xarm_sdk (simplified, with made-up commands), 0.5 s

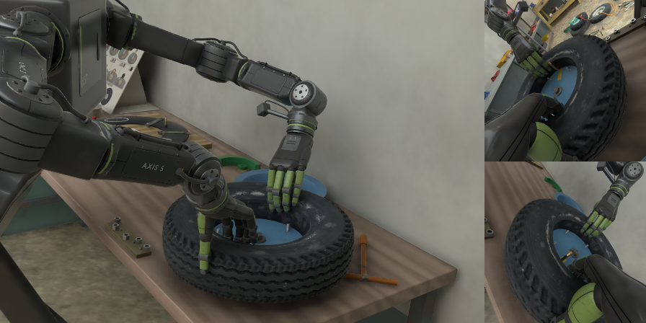R 383 -227 88, 5 -1 -100, 44 90 1, 78, tips 16 -1 126, 21 91 126, 4 92 126, -12 93 122, -27 98 106. L 508 22 96, 11 -3 -99, 44 90 2, 77, tips 15 0 125, 21 -92 126, 4 -93 125, -13 -95 122, -27 -90 109. Base. Camera 411 -1165 607, 0 94 -34, 100 2 7
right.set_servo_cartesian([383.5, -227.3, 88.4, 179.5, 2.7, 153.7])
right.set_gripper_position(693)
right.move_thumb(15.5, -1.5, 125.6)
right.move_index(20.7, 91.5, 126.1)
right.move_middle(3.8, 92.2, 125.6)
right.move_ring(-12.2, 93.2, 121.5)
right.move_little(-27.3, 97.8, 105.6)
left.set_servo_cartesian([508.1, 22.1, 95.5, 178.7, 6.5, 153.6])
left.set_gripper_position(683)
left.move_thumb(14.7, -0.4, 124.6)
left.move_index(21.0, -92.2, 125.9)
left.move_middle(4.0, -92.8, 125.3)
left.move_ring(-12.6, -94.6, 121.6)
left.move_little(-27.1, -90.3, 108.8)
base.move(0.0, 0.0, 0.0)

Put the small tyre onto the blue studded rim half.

right.set_servo_cartesian([381.8, -226.9, 81.4, 179.5, 2.6, 154.2])
right.set_gripper_position(563)
right.move_thumb(15.9, 43.3, 121.7)
right.move_index(21.0, 68.9, 125.7)
right.move_middle(4.0, 81.6, 124.6)
right.move_ring(-12.2, 86.5, 121.6)
left.set_servo_cartesian([506.4, 21.7, 88.1, 179.2, 6.6, 154.1])
left.set_gripper_position(553)
left.move_thumb(17.6, -50.4, 116.5)
left.move_index(20.6, -67.3, 124.6)
left.move_middle(4.2, -80.2, 123.6)
left.move_ring(-13.2, -87.8, 121.9)
left.move_little(-27.1, -90.3, 109.1)
base.move(0.0, -0.2, 0.0)
